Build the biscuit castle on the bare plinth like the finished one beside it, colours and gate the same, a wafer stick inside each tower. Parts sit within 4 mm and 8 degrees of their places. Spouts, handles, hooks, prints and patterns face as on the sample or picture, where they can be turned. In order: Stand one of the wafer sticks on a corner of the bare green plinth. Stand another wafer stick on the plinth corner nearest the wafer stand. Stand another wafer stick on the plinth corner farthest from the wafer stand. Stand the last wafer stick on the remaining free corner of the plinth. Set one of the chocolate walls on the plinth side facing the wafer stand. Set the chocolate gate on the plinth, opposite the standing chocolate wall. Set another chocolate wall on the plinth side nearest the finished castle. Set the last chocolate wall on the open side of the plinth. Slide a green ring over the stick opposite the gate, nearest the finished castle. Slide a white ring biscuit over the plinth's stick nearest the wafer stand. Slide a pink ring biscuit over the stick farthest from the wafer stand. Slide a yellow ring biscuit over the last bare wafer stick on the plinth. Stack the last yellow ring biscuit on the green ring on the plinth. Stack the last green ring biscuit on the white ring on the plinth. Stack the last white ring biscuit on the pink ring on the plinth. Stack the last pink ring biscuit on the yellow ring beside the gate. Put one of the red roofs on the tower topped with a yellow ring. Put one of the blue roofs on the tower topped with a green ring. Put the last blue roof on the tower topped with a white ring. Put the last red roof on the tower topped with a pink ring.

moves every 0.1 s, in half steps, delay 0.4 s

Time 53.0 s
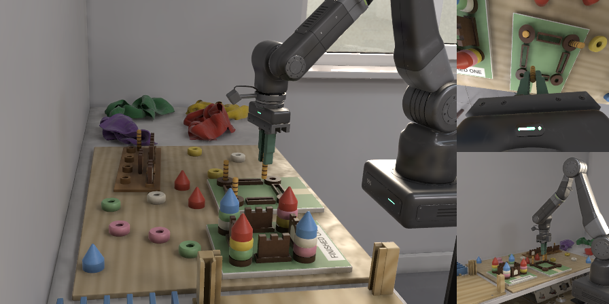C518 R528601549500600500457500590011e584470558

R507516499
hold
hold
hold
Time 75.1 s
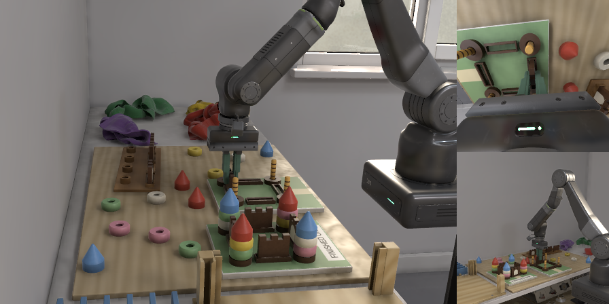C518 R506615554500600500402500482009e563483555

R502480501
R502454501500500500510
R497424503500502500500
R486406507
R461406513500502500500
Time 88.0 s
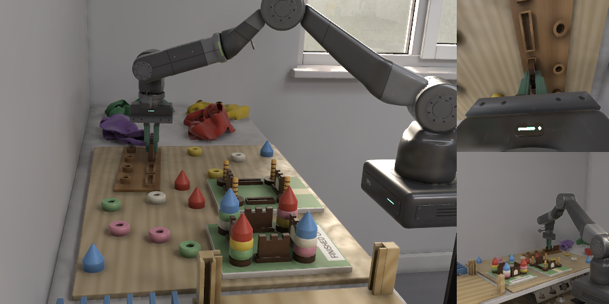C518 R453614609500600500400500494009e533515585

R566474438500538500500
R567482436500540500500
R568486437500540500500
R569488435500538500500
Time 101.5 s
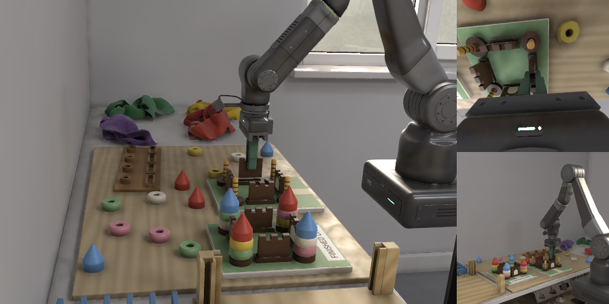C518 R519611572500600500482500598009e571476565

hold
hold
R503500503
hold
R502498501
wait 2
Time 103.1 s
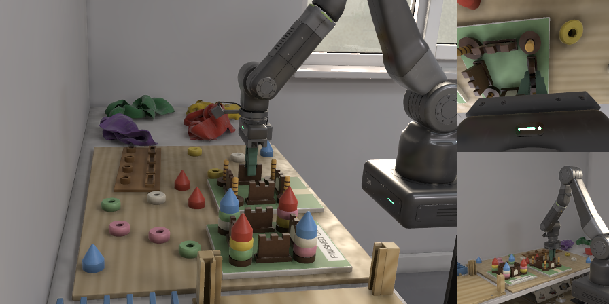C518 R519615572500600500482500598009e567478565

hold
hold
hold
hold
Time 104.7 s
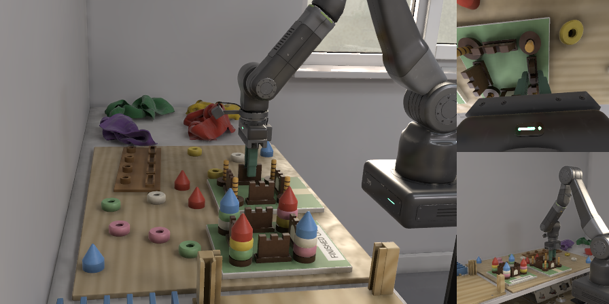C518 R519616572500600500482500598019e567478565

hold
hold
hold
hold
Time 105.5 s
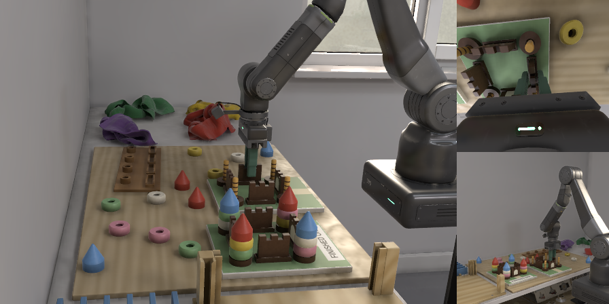C518 R519616572500600500482500598019e567478565

R501458498500500500540
R498432486500498500540
R490420469500496500540
R481428441500492500540
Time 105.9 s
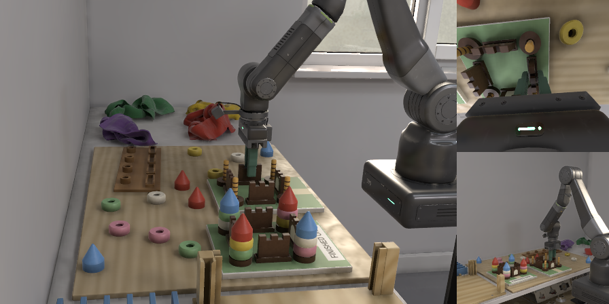C518 R519615572500600500482500598019e567478565

R472448417500486500530
R468468402500484500500
R465482398500484500500
R464490396498482499500
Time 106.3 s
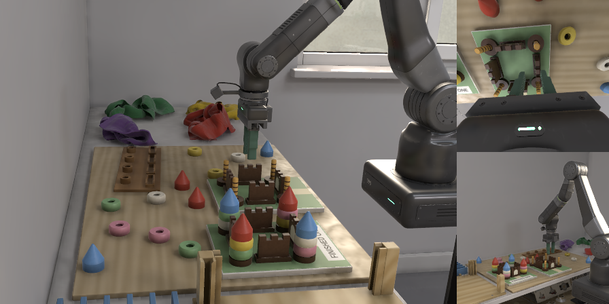C518 R517601568500600500480500598043e576473565

R464492396498482499500
R466494396500484500500
R465494398499484502500
R463494397497482501500
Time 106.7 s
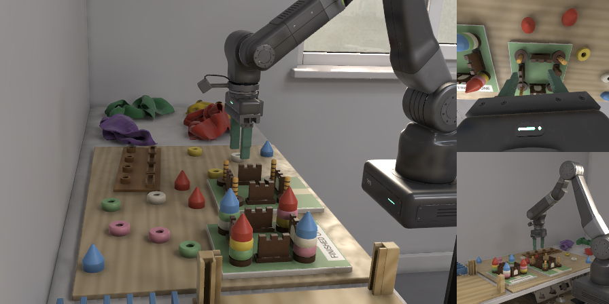C518 R510595547500600501469499595062e578473557

R465494398498482499500
R466496396500484500500
R465500398499484502500
R465514403499484502500
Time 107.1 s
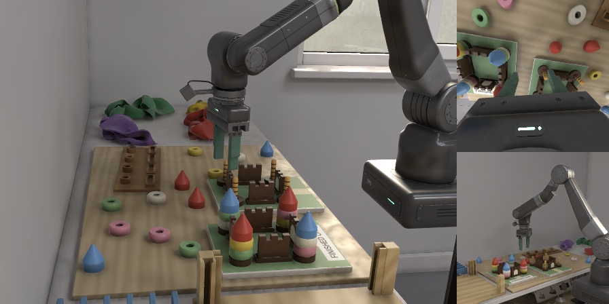C518 R502594525500600501457499590062e573478547

R468530411498484499500
R474550422498484499500
R479566440499486502500
R487576461499490502500
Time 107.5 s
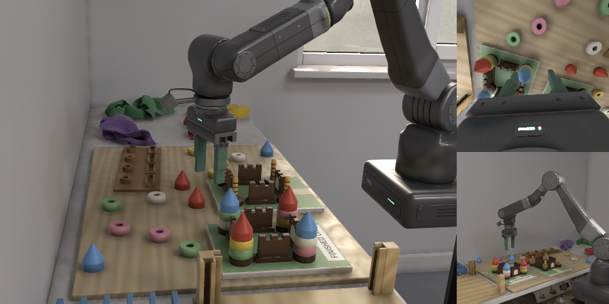C518 R494594503500600501446499584062e568487535

R494574480497492501500
R499556493
R500534500
R501516503
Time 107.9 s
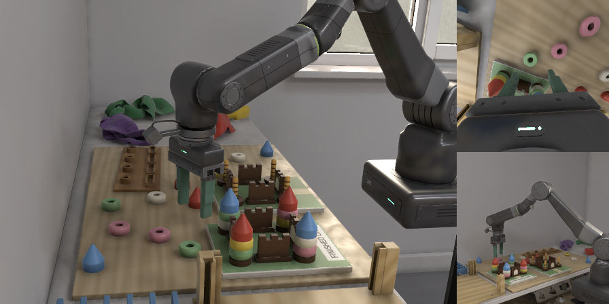C518 R488606487500600501437499578062e561500524

hold
hold
hold
hold
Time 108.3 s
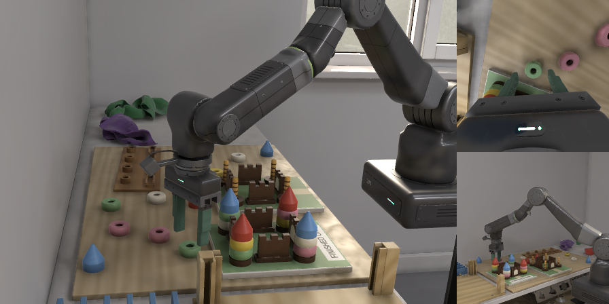C518 R488617485500600500435500576062e557507520

hold
hold
R501496503
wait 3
R501516503
R501530503
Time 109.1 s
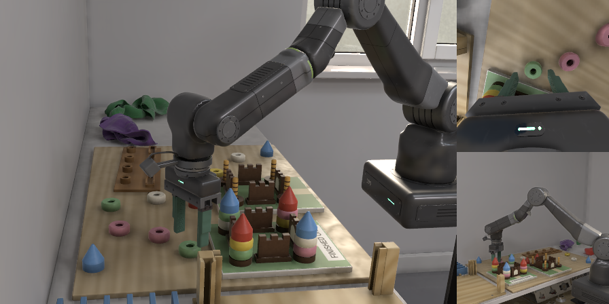C518 R488617485500600500435500576062e557507520

R503534503
R503524503
R501512503
hold
R502498501
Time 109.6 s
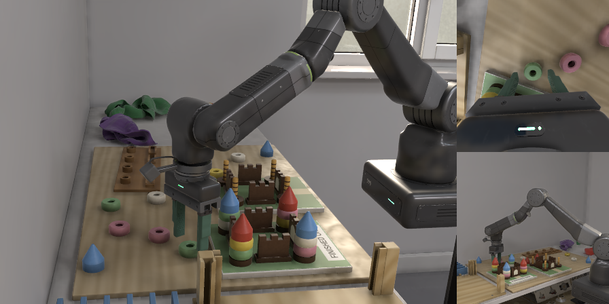C518 R487620485500600500435500576062e556509520

R502498501500500500477
hold
hold
hold
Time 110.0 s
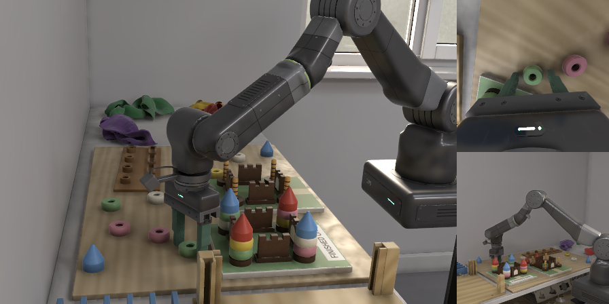C518 R487624485500600500435500576062e555511519

hold
hold
hold
hold
hold
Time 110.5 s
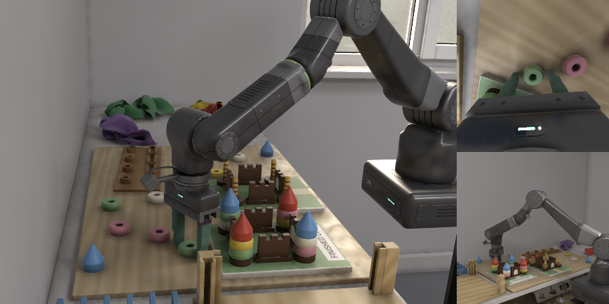C518 R487624485500600500435500576062e555511519

hold
R503478503
R503456503
R505426509500496500500
R507408519500492500500
R515400535500490500500
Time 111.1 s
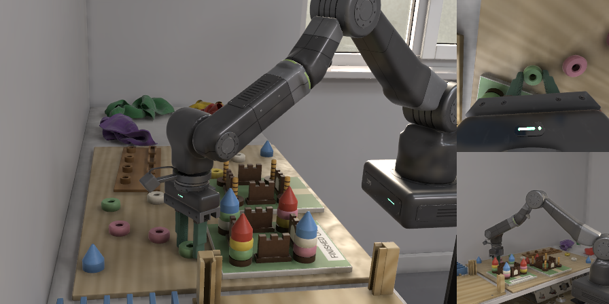C518 R487624485500600500435500576040e555511519

R520406553500488500500
R529426572500488500500
R536448589500488500500
R540474600500488500500
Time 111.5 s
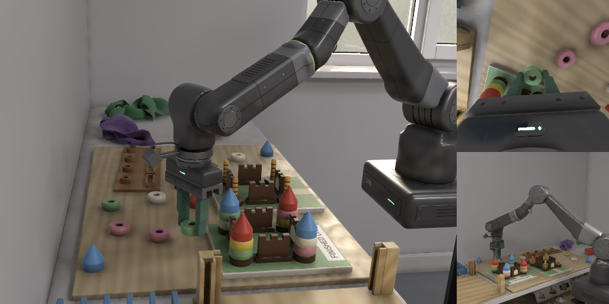C518 R488610487500600500433500574040e559503522

R542494605500488500500
R542508605501488498500
R541512602503488499500
R537516596502490501500
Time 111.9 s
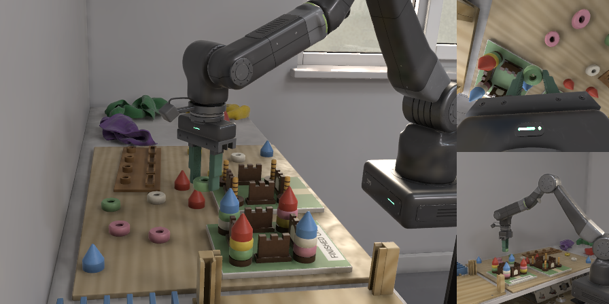C518 R494594501500600500427500568040e567489533

R535518586500490500500
R529522571
R522524554500496500500
R514524533
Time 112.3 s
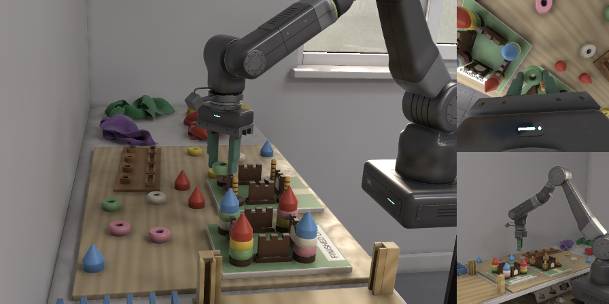C518 R502595523500600500421500561040e572480545

R508522517
R505514504
hold
hold
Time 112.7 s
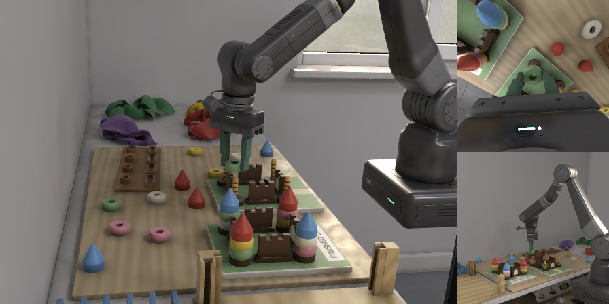C518 R508600538500600499418500557040e574477551

hold
hold
hold
R502500501
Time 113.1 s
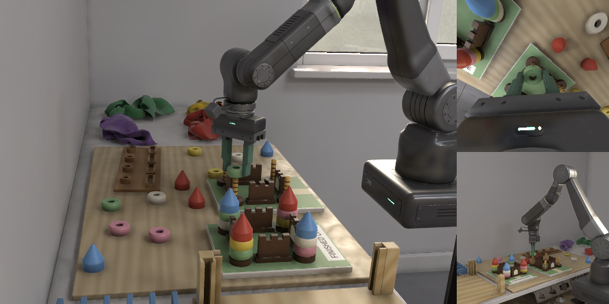C518 R509603540500600500418500557040e572478551

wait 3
R502508501
R502518501
R502528501
R502534501
R502544501
R502546501
R502538501
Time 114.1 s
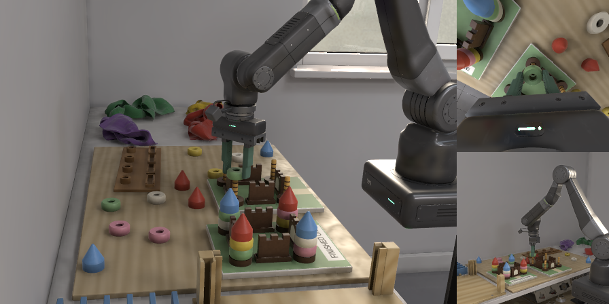C518 R509605540500600500418500557040e571479551

R500524500500500500512
R502512501
hold
hold
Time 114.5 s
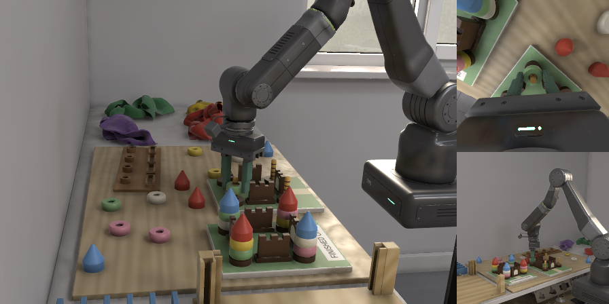C518 R509614540500600500418500557040e566483548

hold
hold
R501480503
R501458503499500502510
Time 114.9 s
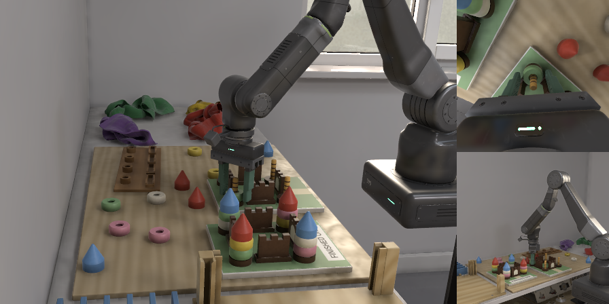C518 R509618540500600500418500557052e564485547

R500430504
R502414510
R503406528
R505414551
R504436577
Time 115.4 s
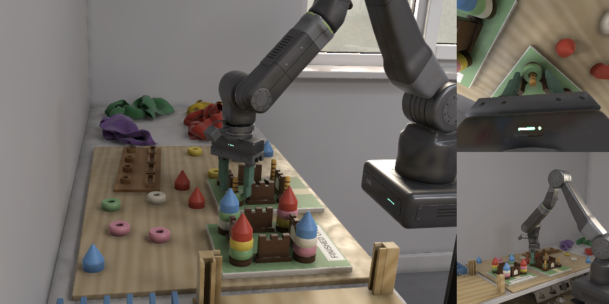C518 R509614540500600500418500557052e566483548

R505464595
R505488604
R506504606
R506514606
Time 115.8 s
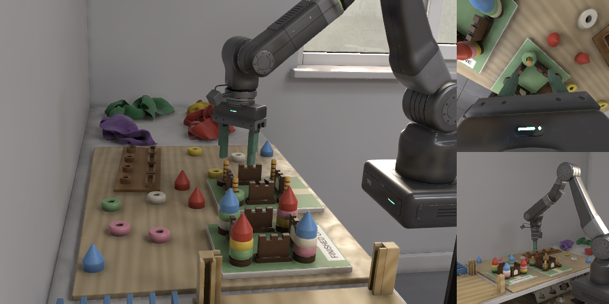C518 R509596546499600499418500557062e577474556

R506520606
R506520606
R507520604
R507520604
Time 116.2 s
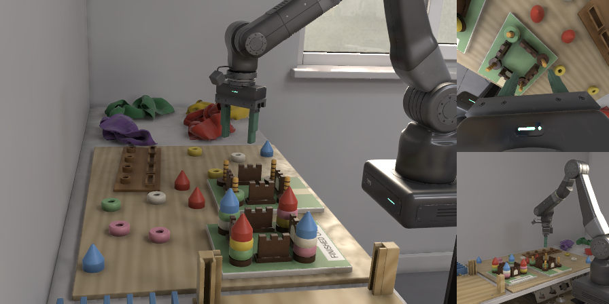C518 R510592567500600499418500557062e579471566

R505522604
R506524602503500499500
R506530597
R506538588
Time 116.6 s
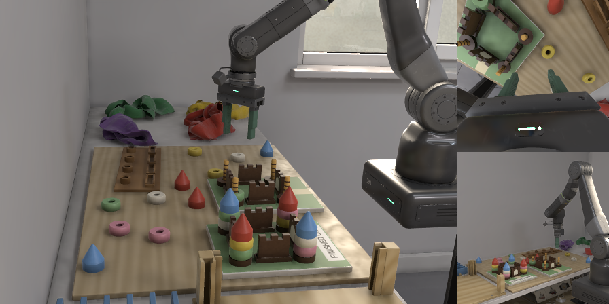C518 R511596589500600499418500557062e576472575

R505544575
R504550554
R503552537
R504544520
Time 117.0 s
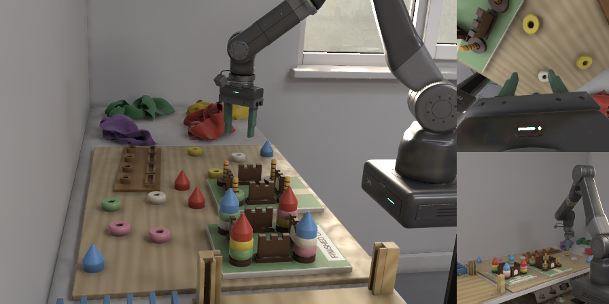C518 R512602611500600500418501557062e570476585

R504530506
R503516499
hold
hold
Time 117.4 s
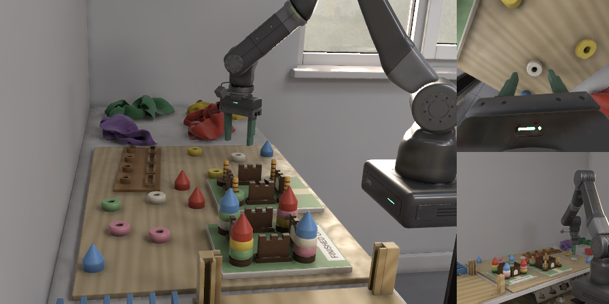C518 R512612624500600500418501557062e563482594

hold
hold
hold
R502498496
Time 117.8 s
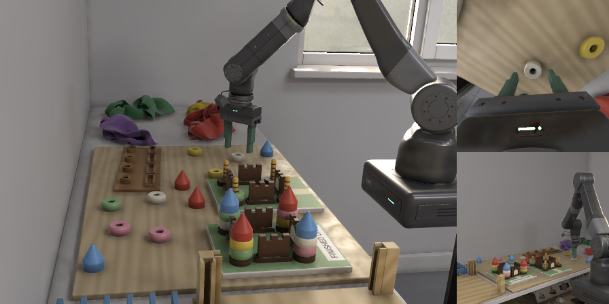C518 R513617625500600500418500557062e560485595

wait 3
R503514499
R504530500
R504532500
R502524501
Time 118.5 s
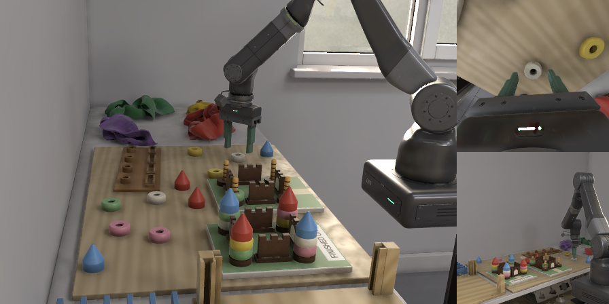C518 R512617625500600500418500557062e560485595

R501512498
R503504499
hold
R503498499500500500476
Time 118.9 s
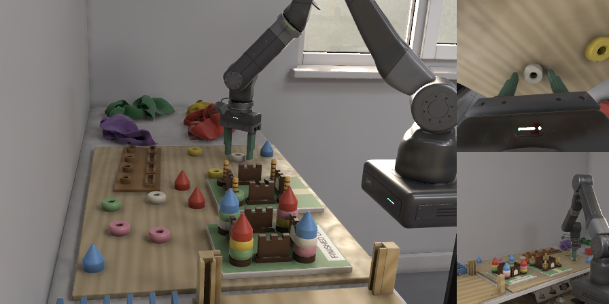C518 R513622625500600500418500557062e557487596

hold
hold
hold
hold
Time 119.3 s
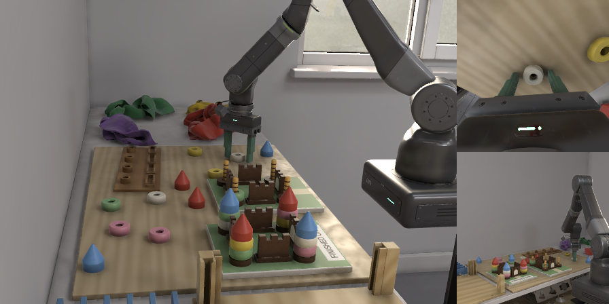C518 R513624625500600500418500557062e556488596

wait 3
R501482494
R499466484
R495454458
R491450432
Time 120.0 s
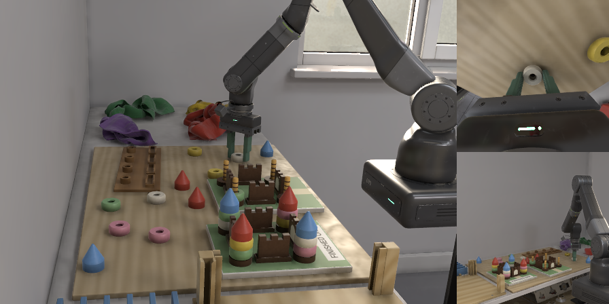C518 R513624625500600500418500557040e556488596

R490450412
R487454404
R486460401
R485462403
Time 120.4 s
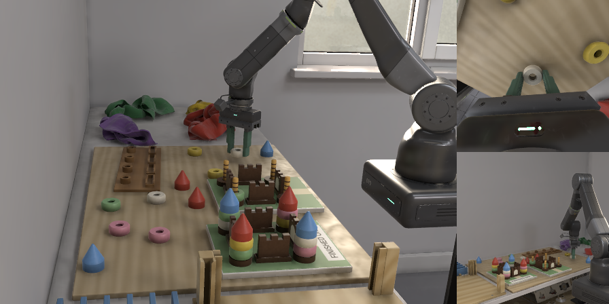C518 R512618621500600500418500557040e560485593

R488464402
R488466402
R487472408
R489480418
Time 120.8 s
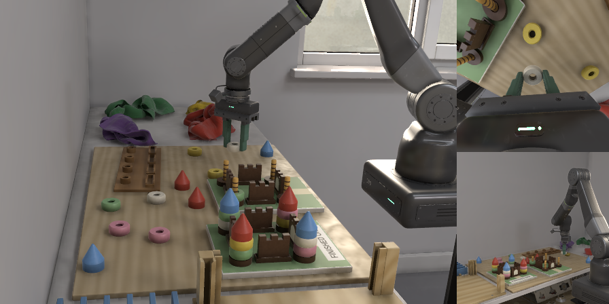C518 R509608601500600500418500557040e565479581

R491490434
R494500451
R497512472
R500518487
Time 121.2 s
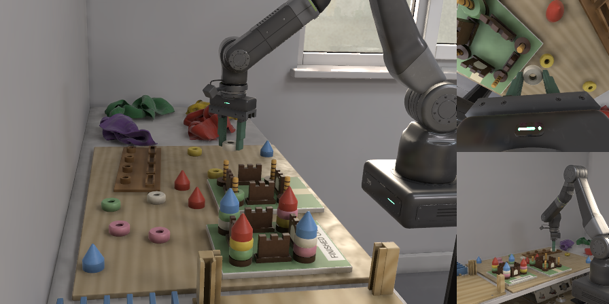C518 R506602581500600501418500557040e569476571

R502512496
R503504499499500502500
R502498501
hold
